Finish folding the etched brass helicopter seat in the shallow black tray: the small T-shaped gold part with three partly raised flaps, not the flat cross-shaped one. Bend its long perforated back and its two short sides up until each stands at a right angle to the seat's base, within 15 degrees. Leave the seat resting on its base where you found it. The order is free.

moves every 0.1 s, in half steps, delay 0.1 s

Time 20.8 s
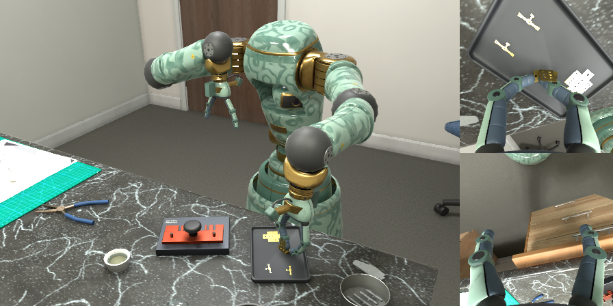C526 R490595484500600500571500430083t500450596i500549597e450576526 L519611385487599493443498582001t500508595i500496594e556575442

Li500508496
Lt500503502i500507497
Li500506497
hold
hold
Lt500504502i500505498
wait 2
Li500509495
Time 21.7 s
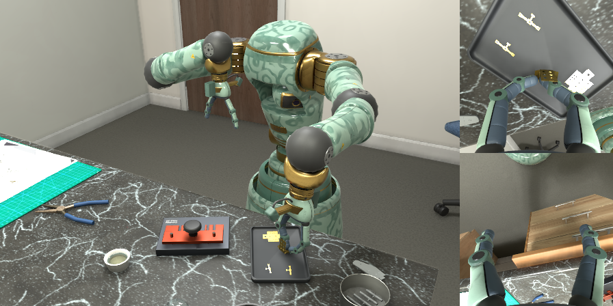C526 R490595484500600500571500430083t500450596i500549597e450576526 L519611385487599493443498582001t500508595i500497594e556575442

Li500510494
Li500508495
Li500505497
Li500506496
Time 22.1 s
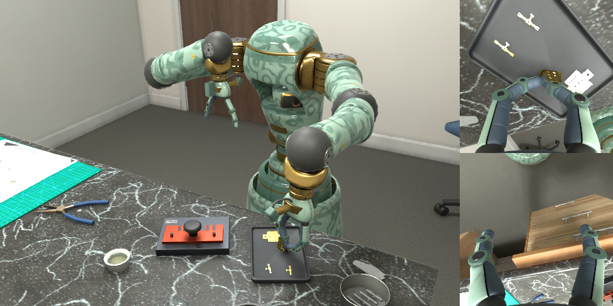C526 R490595484500600500571500430083t500450596i500549597e450576526 L519611385487599494443498582000t500508595i500501591e556575442

hold
Li500507496
hold
Lt500504502i500507495
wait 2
L502500504
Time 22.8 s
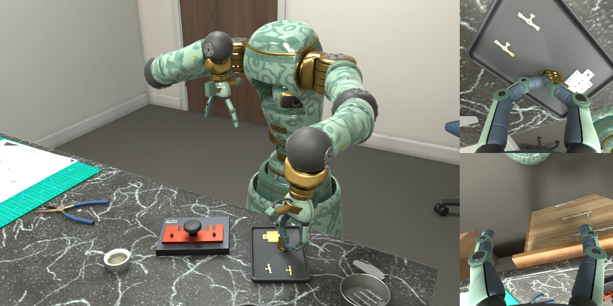C526 R490595484500600500571500430083t500450596i500549597e450576526 L519611385487599494443498582000t500509595i500502591e556575442

L502488504
L500470504
L501456506
L501468506
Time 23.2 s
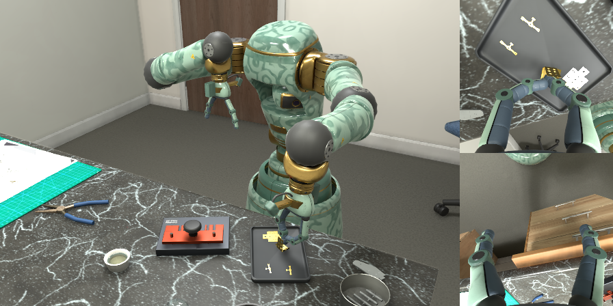C526 R490595484500600500571500430083t500450596i500549597e450576526 L519605385487599494443498582000t500513597i500506588e555572443

hold
hold
L501496506498506501500t500496499i500496503
L499492507498510501500i500484509
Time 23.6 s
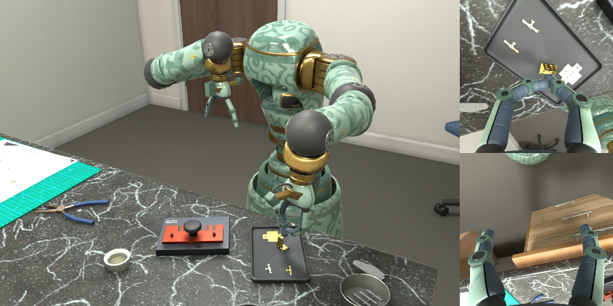C526 R490595484500600500571500430083t500450596i500549597e450576526 L519605385487599493444498583000t500513597i500506588e555572443

L499494507498510501500
L497498508498510501500
hold
L501498506500502500500
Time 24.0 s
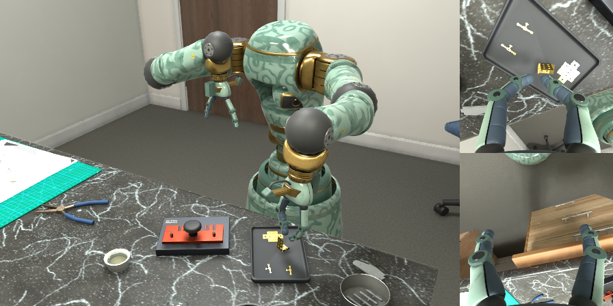C526 R490595484500600500571500430083t500450596i500549597e450576526 L518604385486599493450499586007t500509596i500492597e556572443

hold
hold
L500506504499500498500
L500512504501502497500
L502518504
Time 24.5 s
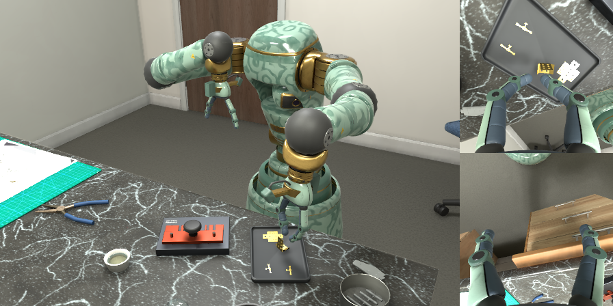C526 R490595484500600500571500430083t500450596i500549597e450576526 L518605385487599494450499587008t500509596i500491597e555572443

L502520505
L502518505
L501512506
L501508506
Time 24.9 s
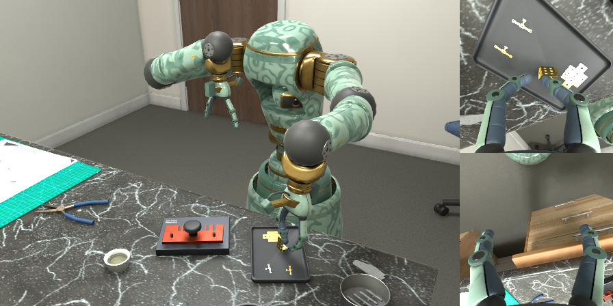C526 R490595484500600500571500430083t500450596i500549597e450576526 L518609385487599494451499587008t500509596i500491597e556574442

L500506504
L500506504
L501506506
L502506505
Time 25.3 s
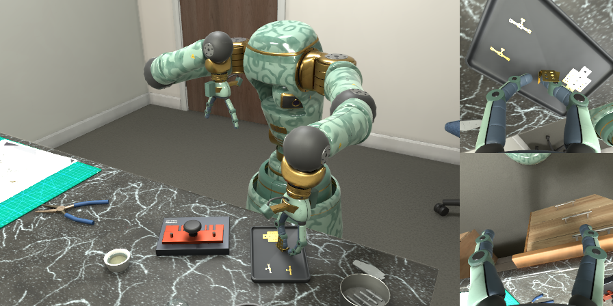C526 R490595484500600500571500430083t500450596i500549597e450576526 L518611385487599494451499587007t500509596i500491597e556575442

L502508504
Lt500502501
hold
hold
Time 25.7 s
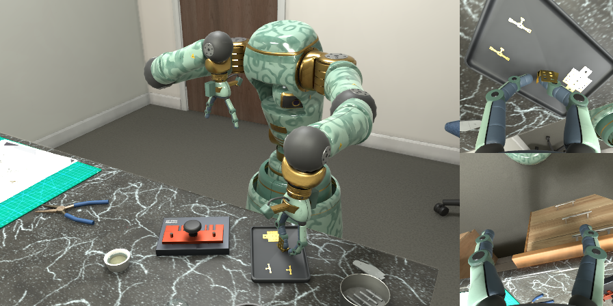C526 R490595484500600500571500430083t500450596i500549597e450576526 L518611385487599494451499587006t500508595i500491596e556575442

Li500513494
Lt500503502
Lt500503502
Lt500502501i500506497
Li500504498
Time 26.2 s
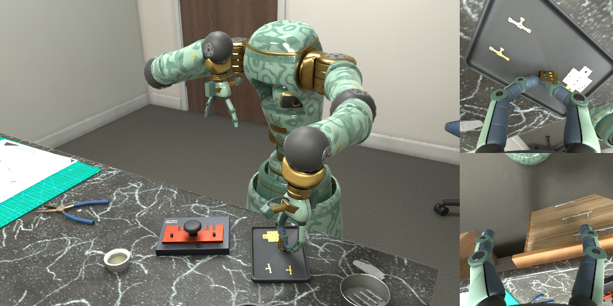C526 R490595484500600500571500430083t500450596i500549597e450576526 L518611385487599494451499587000t500508595i500500592e555575442

Lt500503502
Li500503499
Lt500504502i500504499
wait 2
L502500504
L500490504
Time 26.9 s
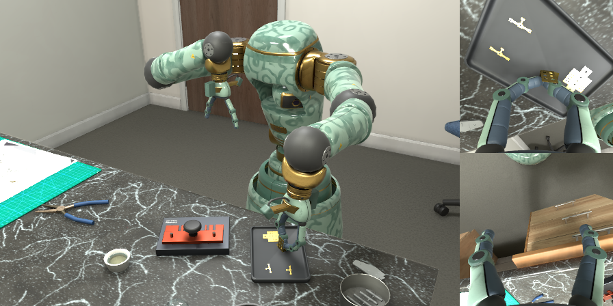C526 R490595484500600500571500430083t500450596i500549597e450576526 L518611385487599495451498587000t500509596i500502592e555575442

L500470504499500498500i500503498
L501454506i500504498
L501468506
L502488505
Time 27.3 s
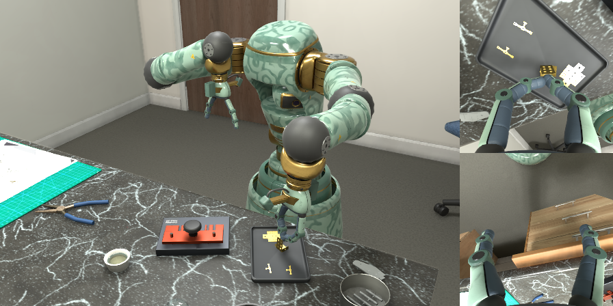C526 R490595484500600500571500430083t500450596i500549597e450576526 L518605385488599494451499587000t500512597i500504591e554572443

hold
L501498506
hold
hold
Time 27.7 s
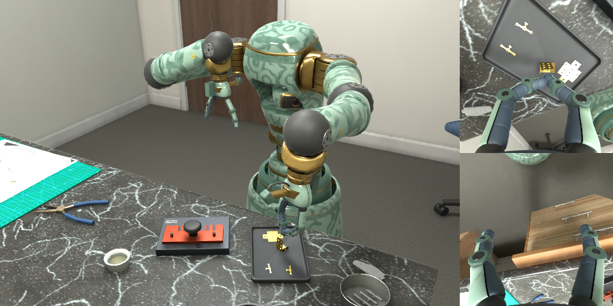C526 R490595484500600500571500430083t500450596i500549597e450576526 L518605385488599494451499587000t500513597i500505591e554572443

L501496506497518497500t500498499i500496502
L499494507493538494500t500500499i500483506
L495492509490564491500
L493494510486588489500
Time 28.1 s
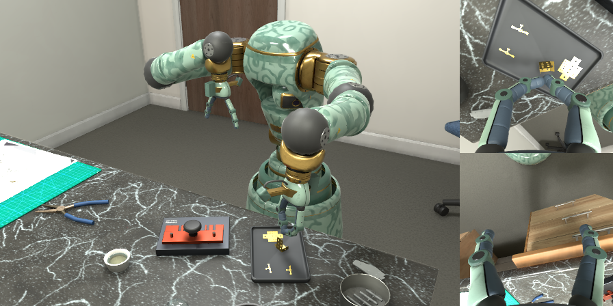C526 R490595484500600500571500430083t500450596i500549597e450576526 L518604386490599493470503595004t500512596i500497595e554572443

L493496510485600487500
L495498509486604484500
L493500510486604484500
L493502510488598483500
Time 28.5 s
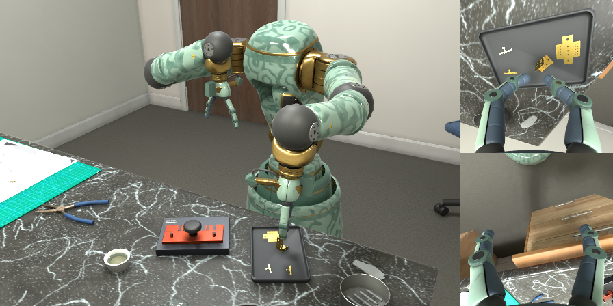C526 R490595484500600500571500430083t500450596i500549597e450576526 L516604386494599490545512588013t500512596i500488597e555572443

L497502508492574486500
L498504505496548491500e493498503
L500512504498524495500
L500518504
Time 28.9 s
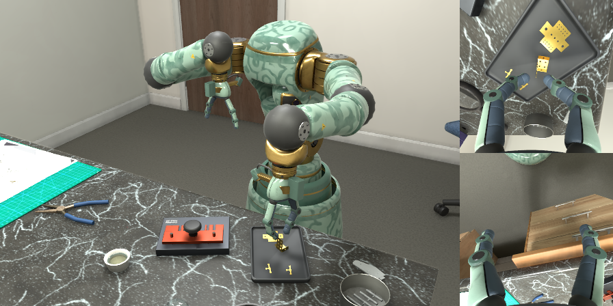C526 R490595484500600500571500430083t500450596i500549597e450576526 L515606387497599487583510555013t500512596i500488597e555572443

L500520504
L502516505
L502508505
L500500504
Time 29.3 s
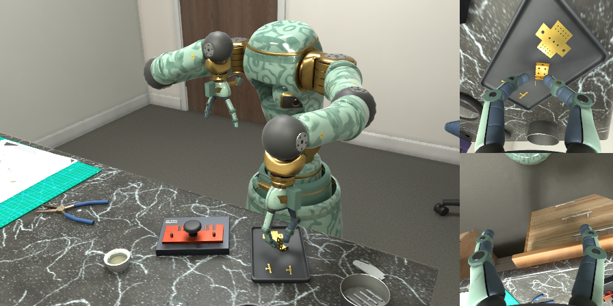C526 R490595484500600500571500430083t500450596i500549597e450576526 L515609387498599487583509555013t500512596i500488597e556574442

hold
hold
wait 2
Lt500495500i500505500
hold
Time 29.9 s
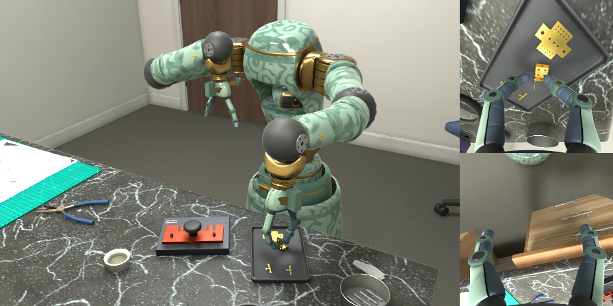C526 R490595484500600500571500430083t500450596i500549597e450576526 L515609387497599487583510555009t500510596i500490597e556574442

L500498504t500495500i500505500
Lt500495500i500505500
Lt500495500i500505500
Lt500495500i500505500
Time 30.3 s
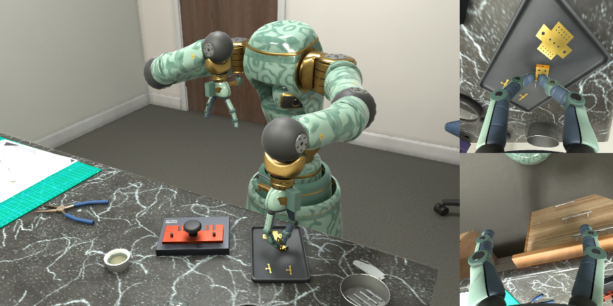C526 R490595484500600500571500430083t500450596i500549597e450576526 L515609387497599487583510555000t500504597i500495597e555574442

Lt500496498i500507497
Lt500492495i500514491
Lt500488492i500521486
Li500519488
